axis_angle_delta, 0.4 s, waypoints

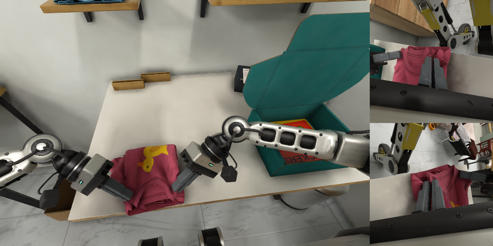R 256 -13 825, -36 72 -60, 2 64 77, 5. L 253 121 822, -39 -70 -59, 1 64 -77, 3. Base. Head -8 50. Camera 116 -11 1249, 64 -9 -77, -14 -99 0

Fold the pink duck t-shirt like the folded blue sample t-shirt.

right position: 0.1 -0.1 0.5; rotation: -0.14 0.86 -0.49 1.4; gripper: 0.7
left position: 0.1 0.0 0.6; rotation: 0.25 0.58 0.77 1.2; gripper: 0.0
base: 0.0 0.0 0.0
